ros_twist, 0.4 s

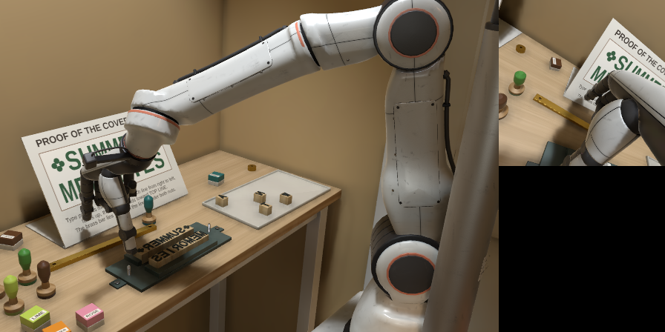R 574 224 68, 2 1 -100, 100 -8 2, 99, tips 21 -15 175, 22 147 177, 9 62 105, -14 57 93, -31 56 84. Base. Camera -209 731 571, 60 -71 -37, -75 -66 5

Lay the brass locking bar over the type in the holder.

twist: {linear: {x: 0.001, y: 0.000, z: 0.000}, angular: {x: 0.00, y: 0.00, z: 0.00}}
gripper: {position: 0.078}
thumb: {thumb_x: 0.000, thumb_y: 0.043, thumb_z: 0.004}
index: {index_x: -0.001, index_y: -0.034, index_z: 0.004}
middle: {middle_x: 0.000, middle_y: 0.000, middle_z: 0.000}
ring: {ring_x: 0.000, ring_y: 0.000, ring_z: 0.000}
little: {little_x: 0.000, little_y: 0.000, little_z: 0.000}
cmd_vel: {linear: {x: 0.000, y: 0.000}, angular: {z: 0.000}}
